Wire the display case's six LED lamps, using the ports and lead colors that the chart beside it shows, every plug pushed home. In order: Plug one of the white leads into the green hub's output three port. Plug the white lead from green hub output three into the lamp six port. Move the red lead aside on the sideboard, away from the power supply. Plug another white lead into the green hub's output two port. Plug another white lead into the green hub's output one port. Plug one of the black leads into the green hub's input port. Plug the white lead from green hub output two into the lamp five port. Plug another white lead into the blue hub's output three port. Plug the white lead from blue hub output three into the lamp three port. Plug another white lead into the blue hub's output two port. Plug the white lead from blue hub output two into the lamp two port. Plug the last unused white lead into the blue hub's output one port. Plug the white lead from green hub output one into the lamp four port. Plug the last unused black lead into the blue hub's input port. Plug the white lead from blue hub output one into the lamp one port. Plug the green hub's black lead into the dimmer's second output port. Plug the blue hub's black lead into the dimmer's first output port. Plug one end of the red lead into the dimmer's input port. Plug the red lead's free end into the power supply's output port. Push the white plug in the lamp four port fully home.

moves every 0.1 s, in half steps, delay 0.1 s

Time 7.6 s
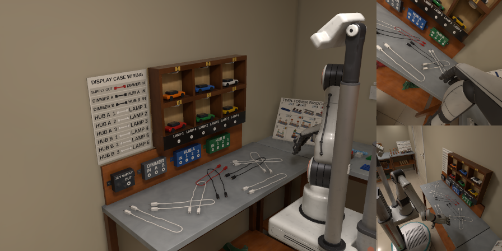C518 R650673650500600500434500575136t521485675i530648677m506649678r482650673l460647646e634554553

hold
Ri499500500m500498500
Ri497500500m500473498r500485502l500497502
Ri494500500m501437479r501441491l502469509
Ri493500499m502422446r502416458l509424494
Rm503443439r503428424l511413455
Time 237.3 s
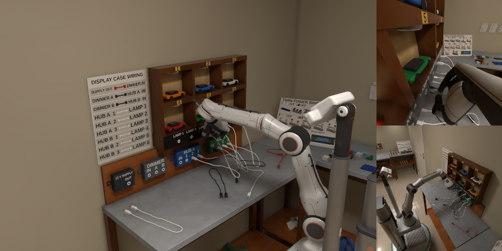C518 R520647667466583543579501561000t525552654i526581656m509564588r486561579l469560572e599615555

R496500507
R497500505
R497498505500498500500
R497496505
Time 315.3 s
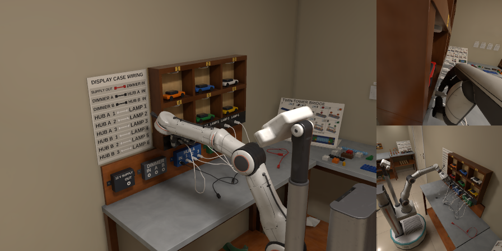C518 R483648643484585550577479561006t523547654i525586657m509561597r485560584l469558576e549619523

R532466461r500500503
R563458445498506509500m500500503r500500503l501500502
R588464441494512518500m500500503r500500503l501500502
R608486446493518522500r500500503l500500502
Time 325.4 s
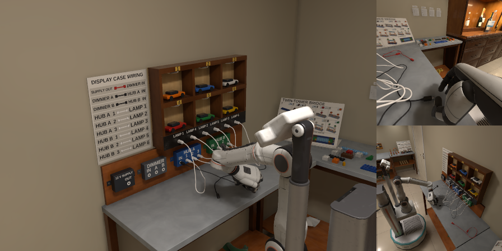C518 R564695618502584555600500496006t524547655i525587656m509561605r486557594l470556584e580609498

R500508510498490499500
R499516523496480499500
R500518525496476501500
R500516525496474501500
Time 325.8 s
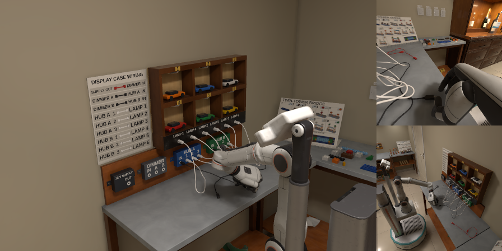C518 R563698621497585553600500506006t524547655i525587656m509561605r486557594l470556584e580609498

R502516524496474499500
R501518522496478499500
R500518518498486500500
R499520511
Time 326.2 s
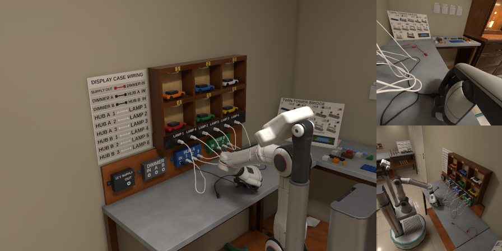C518 R563702626489587548597500523006t524547655i525587656m509561605r486557594l470556584e580609498

R499516504
R500510500
hold
hold
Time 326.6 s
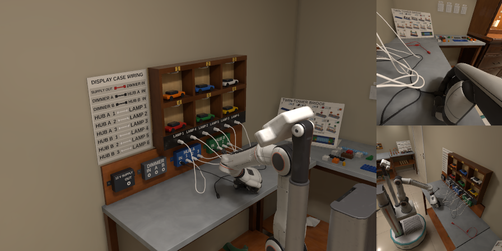C518 R562705628488587548597500524006t525547654i525587656m509561605r486557594l470556584e579609499

hold
Rt500504500i501495500
hold
R502500500
Rt499503500i500495500
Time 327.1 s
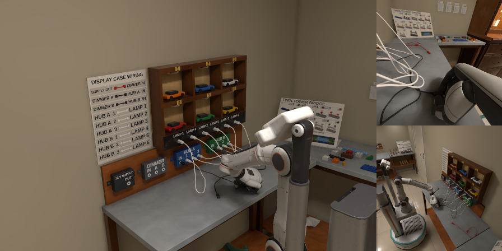C518 R562705627488587548597500524001t525550654i526583657m509562605r486557594l470556584e579609499

Rt499500499i500499499
R500502500t499502498i500497498m500500497r500501497l500500498
R500502500t500504497i501496497m500499495r500500496l500500496
Rt500502499i500497499r500500496l501501496
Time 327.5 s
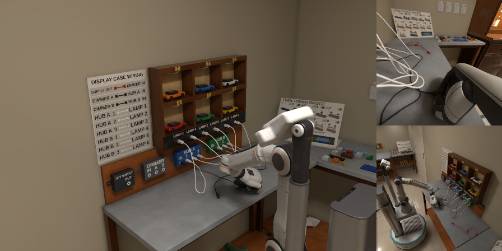C518 R562705628488587548597500524000t525550653i526581656m509561602r486557591l470556582e579609499

Ri500499500m500500495r500500496l501501496
Rt500500501m500500495r500500496l501501497
Rr500500496l500500497
Rm500501497r499501497l500501498
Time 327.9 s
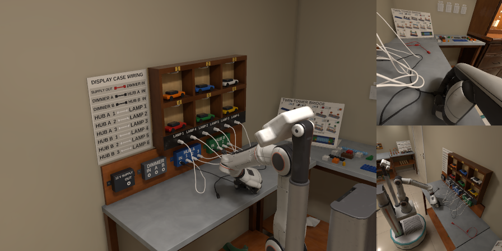C518 R563705628488587548597500524000t525550654i526581656m509561596r486557586l470557578e579609499

Rt500501499l500501498
R500490498500502500500t500504498i501496498m500502498r499502498
R496470493500504500500t500506497i501494497m500501497r500501497l500501498
R488464478500516500500t500503499i501497498m500501496r500501497l500501497
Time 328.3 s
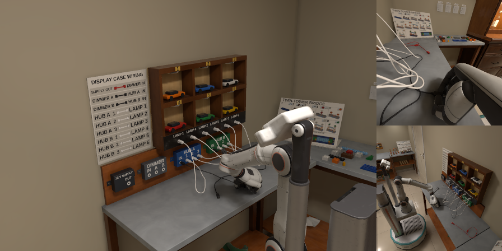C518 R562702627489587549598500522000t525551653i526581656m510563593r486558584l469558576e579609498

R477476456498534500500t500504499i500496498m500501496r500501497
R466492438498546500500t501505499i501495498r500502498l500500498
R460500430498552500500t501507498i501494498r500502498
R460508432500552500500i501493497
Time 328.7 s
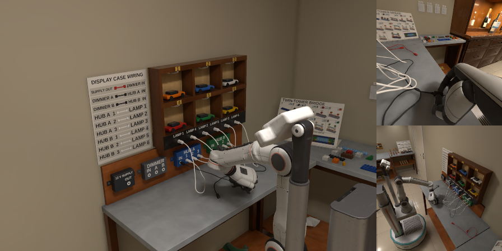C518 R557699615504587550600501491000t525551654i526581656m510564590r486560581l469559573e576610502

R466514438500548498500t501508497i502492496
R477522458500534498500t501509496i502491495r499501499
R492528483i502491496
R501526496i501490496m500500499
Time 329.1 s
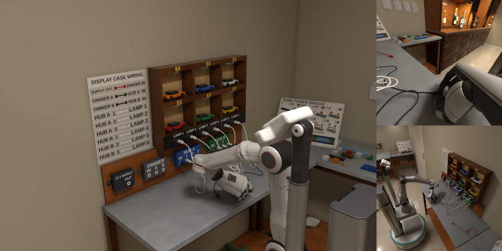C518 R552703605517586548594500467000t525551654i526580656m510564590r485561580l469559573e570611509

R504512499498500500500
hold
Rt500507498i501494497
Rt500504499i501496498l501501499
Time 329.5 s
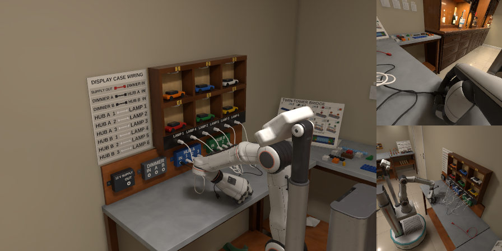C518 R552705605517586547594500467000t525551654i526580656m510564589r485561580l469559572e570611509

hold
hold
Ri501496498
Rt500502499i500498499
Rt500499500i499500500l500500501
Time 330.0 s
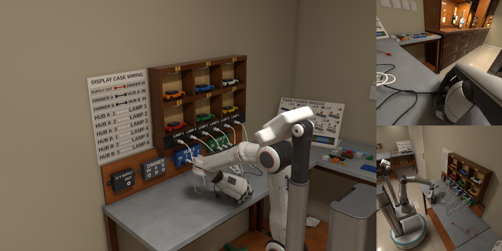C518 R552705605517586547594500467000t525551655i526581657m510564589r485561579l469560572e570611509

Ri500501500l500500501
Rt500498500i500502500l500499500
Rt500498500i500502500l501500500
Rt500496500i499504500
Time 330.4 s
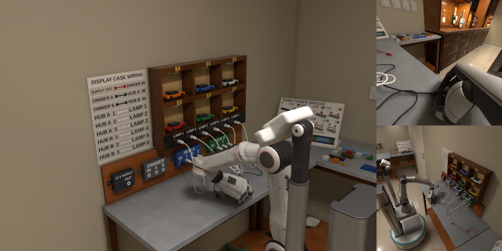C518 R552705605517586547594500467003t525549655i526583657m510564589r485561579l468560572e570611509

hold
Rt500498500m500499503r500499502l500499502
Rm500499504
Rt500501500r500499502
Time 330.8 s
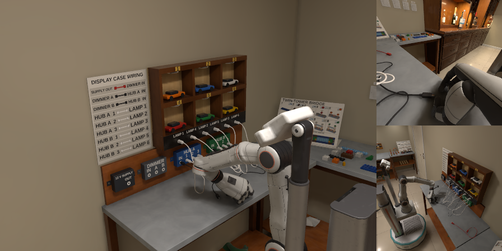C518 R552705605517586547594500467008t525546655i525586657m510563590r485561581l468559573e570611509

Rt500501500r500499502l501499501
hold
R500488500
R500474498
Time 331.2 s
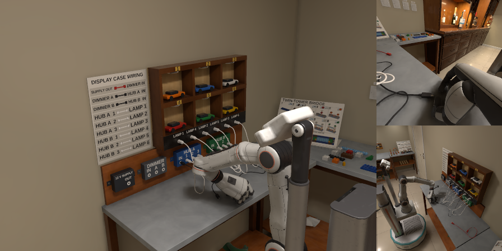C518 R552704605517586547594500467007t525546655i525586657m510563593r486559583l469558575e570611509

R497470486m500499505r500499503l501500502
R491474473m499499508
R487474464m499500509r501496505l501498508
R486476462m499500507r501497505
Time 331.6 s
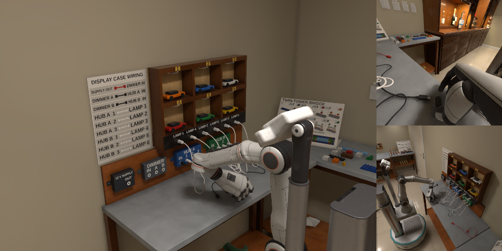C518 R550698600517586548594500467006t525546655i525586657m509562600r486558586l469557578e573610505

R491484473m500500503r500498505
Rm500500503l501500503
R502500500r500501502
Rm500500502r500501502
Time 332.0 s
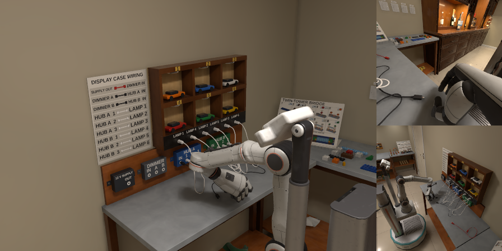C518 R549696597517586547594500467006t525546655i525587657m509561604r486556591l470556584e574610503

Rr500501502
R496486483
R486466462r500501501
R481454449m500501501
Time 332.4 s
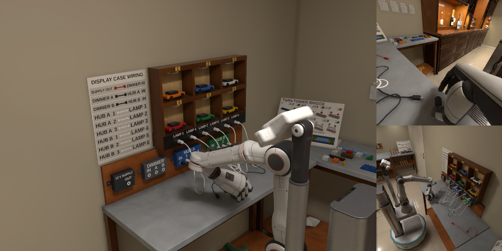C518 R548692593517586547594500467006t525546655i525587657m509561605r486557593l470556584e576609501

R481454447
R486468462
R496488484
hold
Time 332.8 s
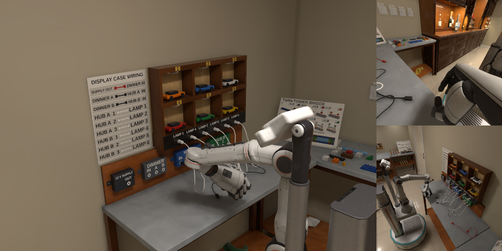C518 R545685585516586548594500467007t525546655i525587657m509562605r486557593l470556584e580609498

hold
R502498508490490500500
R504496516480478501500
R506494523472468503500
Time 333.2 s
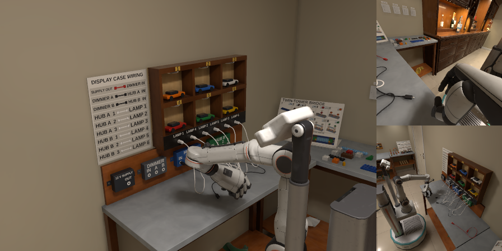C518 R545685586513590542597498475007t525546655i525587657m509562605r486557593l470556584e580609497

R507494529466460504500
R508496531462456505500
R508496531463452507500
R506494532465452507500
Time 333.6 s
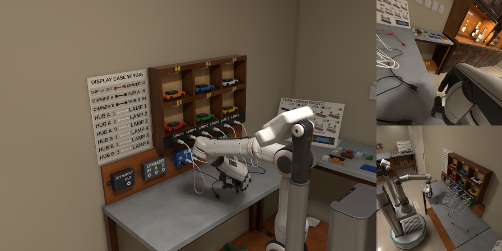C518 R546685591500599517600499508007t525546655i525587657m509562605r486557593l470556584e581609496

R506494532467452508500
R506496532467452510500
R505496530470452512500
R505498530472452513500
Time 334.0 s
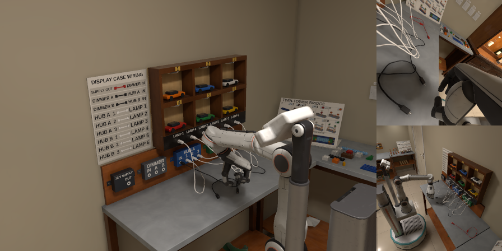C518 R546685597492599489590512542007t525547655i525587657m509562605r486557593l470556584e579609499

R505498530473452515500
R505500528475452516500
R504500526477452516500
R506502525480452517500
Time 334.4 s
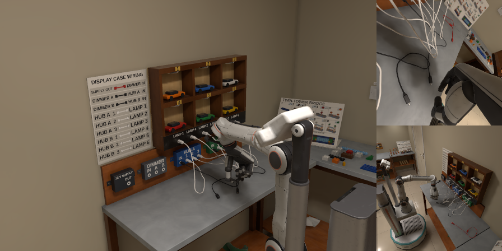C518 R547684602490593465567532567007t525547655i525587657m509562605r486557593l470556584e577610505

R506502525480454519500
R504502524482454521500
R503504522483454523500
R503504522485454524500
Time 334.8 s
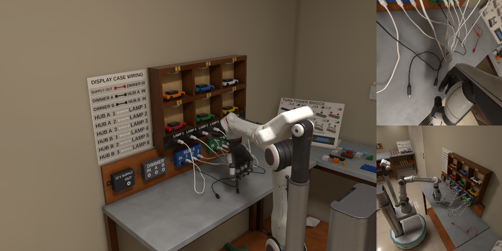C518 R548685606494585448534551579007t525547655i525587657m509562605r486557593l470556584e575611513

R503504522486454526500
R505504519488454528500
R505506519490454527500
R503506520493454529500
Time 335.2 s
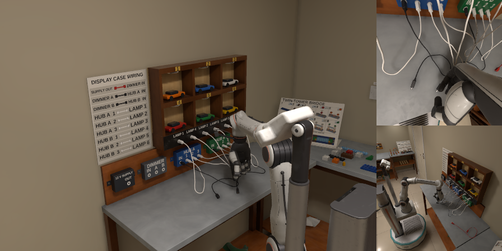C518 R550686611499578438494562578007t525547655i525587657m509562605r486557593l470556584e575613523

R502506518493454531500
R504506517496454532500
R504508517498454533500
R504508516498456533500
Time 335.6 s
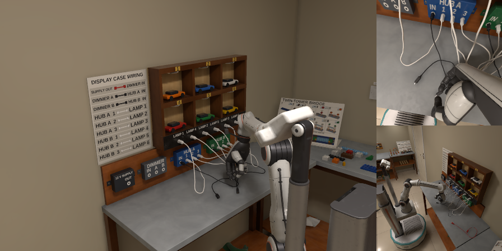C518 R550687615505576436453559566007t525547655i525587657m509562605r486557593l470556584e577617534

R504508516500456535500
R506510515503456536500
R504510516503456536500
R504510516505456536500
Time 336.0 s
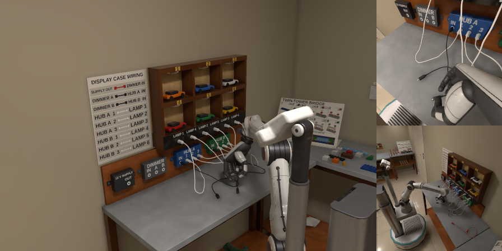C518 R551689619507579439420541544007t525547655i525587657m509562605r486557593l470556584e579622544

R502512516507458537500
R501514514507460535500
R501516512508462533500
R500516510507468529500
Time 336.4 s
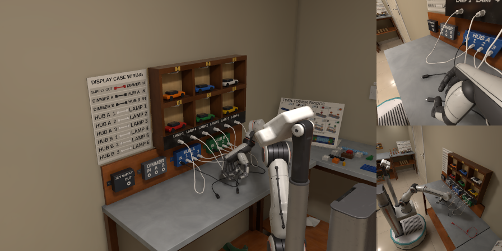C518 R551693623503584446403515517007t525547655i525587657m509562605r486557593l470556584e581629553

R500516510506474523500
R498512509504482517500
R499508504503488512500
R500504500
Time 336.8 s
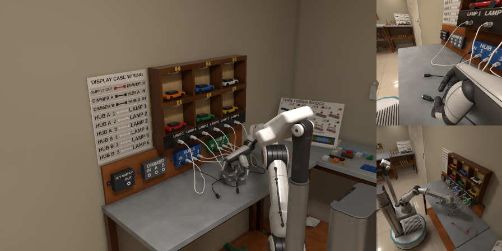C518 R551696626499587450400500502007t525547655i525587657m509562605r486557593l470556584e582634559

hold
R499498496500500500500
hold
R500498494
R503508481
